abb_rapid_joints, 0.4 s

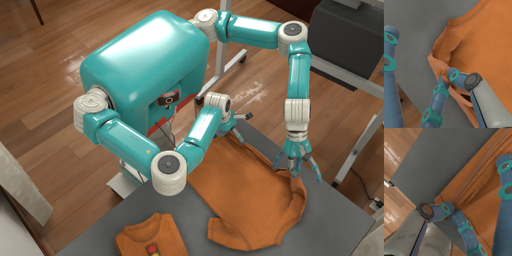R joints 94 22 -76 112 -100 69 29, 324 88 830, 5 33 -94, -15 -93 -34, 0, tips 0 1 121, 75 0 122, 0 14 121, -75 0 122. L joints 100 40 -82 81 -93 59 -25, 614 51 896, 40 -29 -87, -6 -96 29, 0, tips 0 7 125, 75 0 122, 0 -5 128, -76 0 122. Torso joints 313. Base. Camera 703 -545 1841, -39 44 -81, 75 66 0
T_ROB_R: MoveAbsJ [94.0,22.1,-76.0,111.5,-100.3,69.4,29.0], vmax, fine, tool0;
T_ROB_R: g_MoveTo 0.0;
T_ROB_R: Set_thumb [0.0,0.7,121.0];
T_ROB_R: Set_index [75.0,0.0,122.2];
T_ROB_R: Set_middle [0.0,13.7,120.9];
T_ROB_R: Set_ring [-75.2,0.0,121.9];
T_ROB_L: MoveAbsJ [99.5,39.9,-82.3,80.9,-93.1,58.6,-24.8], vmax, fine, tool0;
T_ROB_L: g_MoveTo 0.0;
T_ROB_L: Set_thumb [0.0,7.3,125.5];
T_ROB_L: Set_index [75.4,0.0,121.8];
T_ROB_L: Set_middle [0.0,-5.4,127.5];
T_ROB_L: Set_ring [-75.5,0.0,122.0];
Set_torso [313.0];
Set_base [0.0,0.0,0.0];

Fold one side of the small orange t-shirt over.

T_ROB_R: MoveAbsJ [92.2,24.9,-75.9,115.4,-103.5,67.3,30.3], vmax, fine, tool0;
T_ROB_R: Set_thumb [0.0,12.7,112.3];
T_ROB_R: Set_index [74.8,0.0,122.3];
T_ROB_R: Set_middle [0.0,-4.4,109.8];
T_ROB_R: Set_ring [-75.6,0.0,121.4];
T_ROB_L: MoveAbsJ [101.5,35.6,-83.5,78.5,-94.1,60.9,-24.2], vmax, fine, tool0;
T_ROB_L: Set_thumb [0.0,-14.8,111.1];
T_ROB_L: Set_index [75.9,0.0,122.0];
T_ROB_L: Set_middle [0.0,28.7,105.2];
T_ROB_L: Set_ring [-75.2,0.0,122.2];
